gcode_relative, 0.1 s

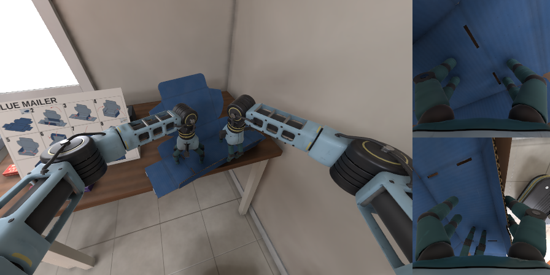R 589 -57 843, 19 7 -98, -92 -35 -20, 73, tips 19 -46 131, 19 43 131, -19 49 130, -19 -45 131. L 562 107 796, 0 0 -100, -11 99 0, 83, tips 19 50 131, 19 -49 131, -19 -49 131, -19 49 131. Base. Head 4 42. Camera 133 4 1311, 74 5 -67, 7 -100 0

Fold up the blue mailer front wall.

T1 G91 G1 X-11.2 Y-4.8 Z3.3 A0.5 B-0.8 C0.0 S64.0
T1 M100 (thumb) 0.0 5.0 0.0
T1 M100 (index) 0.0 -7.9 0.2
T1 M100 (middle) 0.0 -4.0 -0.7
T1 M100 (ring) 0.0 8.0 0.0
T2 G91 G1 X0.0 Y0.0 Z0.0 A0.0 B0.0 C0.0 S68.2
